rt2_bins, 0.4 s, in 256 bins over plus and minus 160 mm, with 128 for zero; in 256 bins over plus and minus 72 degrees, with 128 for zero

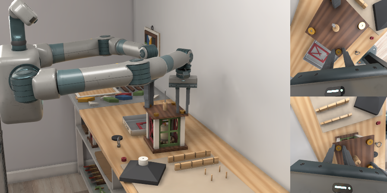R 768 -76 195, 0 -1 -100, -94 35 0, 31. L 642 52 196, 0 0 -100, -67 -74 -1, 31. Base. Camera 89 -1940 918, 25 92 -31, 97 -26 -1

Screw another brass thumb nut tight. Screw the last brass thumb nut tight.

0 128 128 128 129 128 213 193 128 128 129 128 128 213 193 128 128 128
